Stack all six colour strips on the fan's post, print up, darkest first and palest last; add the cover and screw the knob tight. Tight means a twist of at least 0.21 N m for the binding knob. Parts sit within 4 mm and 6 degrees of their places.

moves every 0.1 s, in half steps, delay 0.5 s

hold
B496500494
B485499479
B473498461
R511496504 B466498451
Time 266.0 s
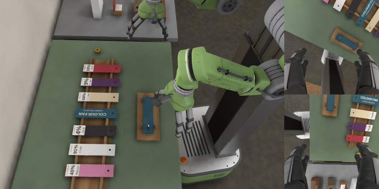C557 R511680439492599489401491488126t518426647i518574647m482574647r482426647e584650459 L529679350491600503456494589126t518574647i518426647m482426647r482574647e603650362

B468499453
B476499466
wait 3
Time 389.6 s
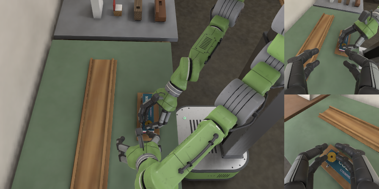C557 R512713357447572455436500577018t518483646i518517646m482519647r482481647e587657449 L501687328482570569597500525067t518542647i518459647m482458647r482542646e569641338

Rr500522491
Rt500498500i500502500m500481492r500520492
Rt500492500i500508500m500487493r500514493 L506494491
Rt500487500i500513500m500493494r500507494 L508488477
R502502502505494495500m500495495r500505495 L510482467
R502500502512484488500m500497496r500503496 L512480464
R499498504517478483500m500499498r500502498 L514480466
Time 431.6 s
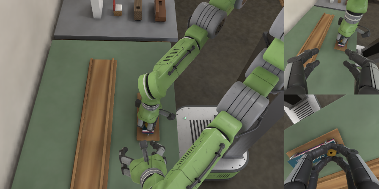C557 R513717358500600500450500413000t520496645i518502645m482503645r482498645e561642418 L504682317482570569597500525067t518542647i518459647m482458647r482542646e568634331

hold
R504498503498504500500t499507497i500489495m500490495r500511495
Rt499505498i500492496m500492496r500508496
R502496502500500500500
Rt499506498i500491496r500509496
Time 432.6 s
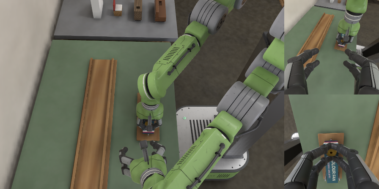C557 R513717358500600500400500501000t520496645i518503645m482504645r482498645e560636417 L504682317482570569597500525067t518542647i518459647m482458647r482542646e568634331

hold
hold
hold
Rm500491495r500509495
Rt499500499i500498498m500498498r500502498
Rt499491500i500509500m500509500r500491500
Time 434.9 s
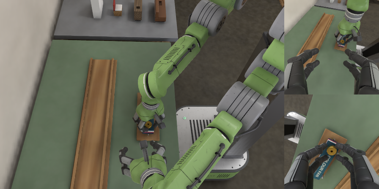C557 R513716358500600500417500444020t519482647i518518646m482518647r482482646e560639418 L504682317482570569597500525067t518542647i518459647m482458647r482542646e568635331

R502498502500392500500
R502500502500390500500
R502498502500390500500
R504498503500392500500
R504498503500392500500
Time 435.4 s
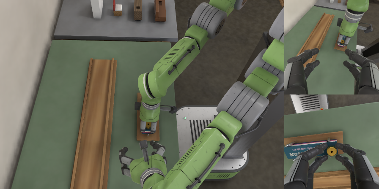C557 R513716358500600500500500400020t519482647i518518646m482518647r482482646e561643418 L504682317482570569597500525067t518542647i518459647m482458647r482542646e567635331

R502498502500390500500
R502498502500392502500
R502498502500392502500
R502498502500390500500
R502498502500390500500
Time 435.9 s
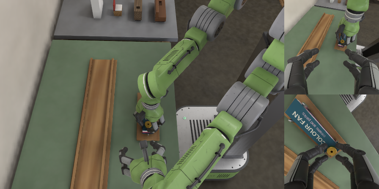C557 R513716358500600500582500443020t519482647i518518646m482518647r482482646e561646419 L504682317482570569597500525067t518542647i518459647m482458647r482542646e567635331

R502500502500392500500
R502498500500392500500
R502498502500404500500
R504498503500442500500
hold
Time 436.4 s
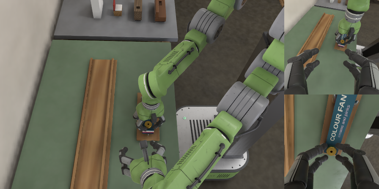C557 R513716358500600500593500536020t519482647i518518646m482518647r482482646e561649419 L504682317482570569597500525067t518542647i518459647m482458647r482542646e568635331

hold
hold
R500504502500496500500t500504500i500497500m500496500r500504500
R500508502500494500500t500506500i500496500m500495500r500505500
Ri500496500m500495500
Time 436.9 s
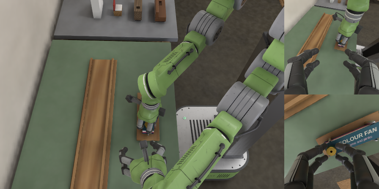C557 R513716358500600500536499593020t519482647i518518646m482518647r482482646e561651419 L504682317482570569597500525067t518542647i518459647m482458647r482542646e568635331

Rt500506500i500496500m500495500r500505500
Rt500505500i500496500m500495500r500505500
R502498502500502502500t500505500i500496500m500495500r500505500
R502498502500514502500t500506500i500496500m500495500r500505500
R502498502500534500500t500501500i500496501m500499500r500505500
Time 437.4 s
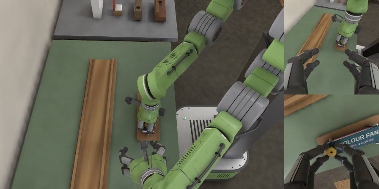C557 R513717358501600501534499594013t519486647i518515646m482515647r482485647e561651419 L504682317482570569597500525067t518542647i518459647m482458647r482542646e568635331

R501500504498564500500i500496500r500506499
R501500504498592500500i500495500m500500499r500505499
R502498502500606500500t500507497i500495497m500491496r500506497
R503500507502608500500t500512495i500492495m500487495r500509495
R503502509500610500500t501514495i500490495m500487495r500509495
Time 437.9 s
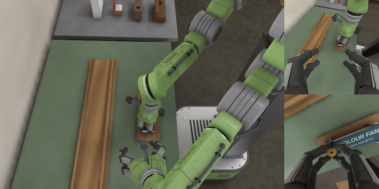C557 R513717358500600500544500590000t519493648i518509647m482510648r482491647e561651419 L504682317482570569597500525067t518542647i518459647m482458647r482542646e568635331

R501498504500610500500t500510496i500490495m500488495r500510495
R502498502500610500500i500489495m500488495r500511495
R502498500500608500500t499508496i500489494m500487494r500512494
R502498500498608500500t499509496i500487494m500486494r500513494
R502496500500608500500t499509495i500486493m500486493r500513493
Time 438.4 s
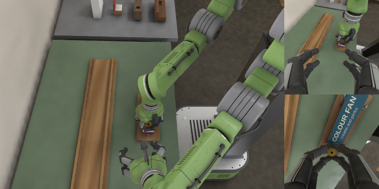C557 R513717358500600500595500532000t519494646i518507646m482507646r482495646e561649419 L504682317482570569597500525067t518542647i518459647m482458647r482542646e568635331

R502496502500610500500
R502496502500610500500
R502498502498608500500
R502496502498608500500
R502498502500610500500e498490498
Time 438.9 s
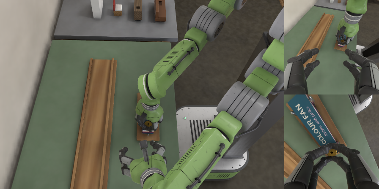C557 R513717358500600500574500433000t519498645i518505645m482503645r482497645e561645419 L504682317482570569597500525067t518542647i518459647m482458647r482542646e567635331

R502496502500610500500e498500498
R502498502500608500500
R502498502500608500500e498498498
R502498502500608500500t499510496r500513494
R502496502500608502500
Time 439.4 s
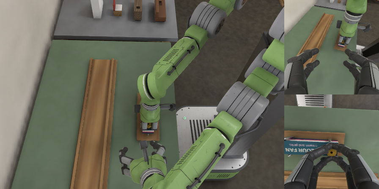C557 R513717358500600500486500401000t520498645i518505645m482503645r482497645e560641418 L504682317482570569597500525067t518542647i518459647m482458647r482542646e568635331

R502496502500610502500t499510495
R504498503500602500500m500487493r500514493
R502498502500566500500i500486493
hold
Rt499508496i500488495m500489495r500512494
